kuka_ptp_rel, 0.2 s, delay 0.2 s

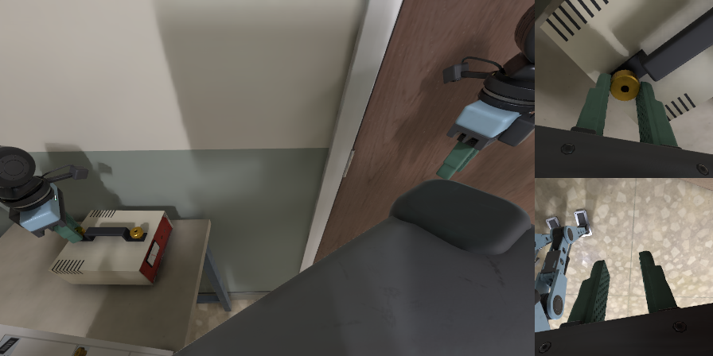R joints 109 110 -64 134 111 -113 28, 198 -468 310, 0 0 -100, 1 -100 0, 30. L joints 94 28 -82 69 81 -90 -43, 586 210 118, 0 0 -100, -99 -12 0, 26. Torso joints 489. Base. Camera 121 -42 565, 61 -36 -70, -51 -86 0

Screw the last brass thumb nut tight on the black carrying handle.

R: PTP_REL {A1 0.00, A2 0.09, A3 -0.05, A4 0.02, A5 -0.02, A6 0.03, A7 -0.08}
L: PTP_REL {A1 0.03, A2 -0.50, A3 -0.09, A4 -0.69, A5 0.06, A6 0.06, A7 -24.72}
L: GRIP(0.2)
